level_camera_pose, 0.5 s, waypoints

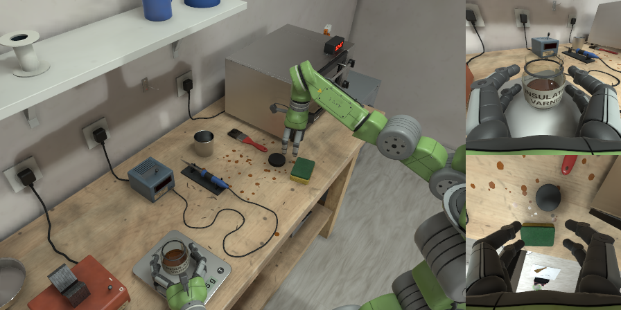R 212 758 905, 0 100 0, 35 0 94, 69, tips 18 -42 146, 18 43 146, -18 43 147, -18 -43 146. L -136 803 499, -37 10 92, 93 0 37, 76, tips 19 47 146, 18 -46 146, -18 -47 146, -18 48 146. Camera 865, 1 67 75, 100 -1 0
R553689476500600500535500594069t500500500i500500500m500500500r500500500 L466701375463510592593500537076t500500500i500500500m500500500r500500500

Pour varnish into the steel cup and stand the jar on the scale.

L467696371463510592593500537100t500511500i500487500m500490500r500510500
